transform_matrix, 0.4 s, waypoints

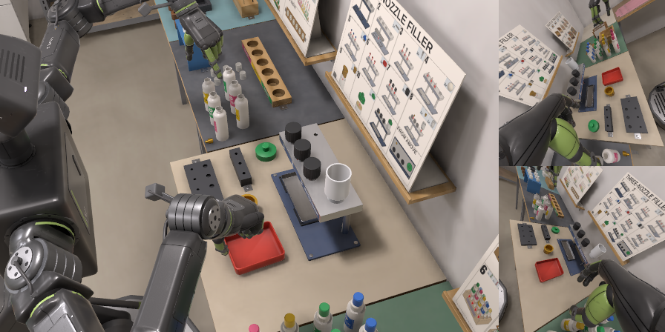R 371 -199 317, -1 0 -100, 76 65 -1, 45, tips 15 17 124, 24 77 125, 7 77 125, -10 40 65, -21 39 59. L 432 341 316, 0 0 -100, -50 87 0, 70, tips 15 11 123, 15 -105 124, 6 -43 75, -10 -41 65, -21 -39 59. Base. Camera 284 -775 1151, 15 66 -74, 96 -27 -5
right matrix: -0.648 0.762 -0.010 0.371 0.762 0.648 -0.003 -0.199 0.004 -0.009 -1.000 0.317; gripper: 0.045; thumb: 0.015 0.017 0.124; index: 0.024 0.077 0.125; middle: 0.007 0.077 0.125; ring: -0.010 0.040 0.065; little: -0.021 0.039 0.059
left matrix: -0.867 -0.499 -0.004 0.432 -0.499 0.867 0.003 0.341 0.002 0.004 -1.000 0.316; gripper: 0.070; thumb: 0.015 0.011 0.123; index: 0.015 -0.105 0.124; middle: 0.006 -0.043 0.075; ring: -0.010 -0.041 0.065; little: -0.021 -0.039 0.059
base: 0.000 0.000 0.000

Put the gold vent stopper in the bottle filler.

right matrix: -0.648 0.762 -0.009 0.371 0.762 0.648 -0.003 -0.199 0.004 -0.009 -1.000 0.317; ring: -0.010 0.040 0.066
left matrix: -0.880 -0.474 0.030 0.430 -0.473 0.881 0.024 0.343 -0.038 0.007 -0.999 0.302; gripper: 0.048; thumb: 0.015 -0.006 0.124; index: 0.015 -0.091 0.125; middle: 0.006 -0.043 0.074; ring: -0.010 -0.040 0.066
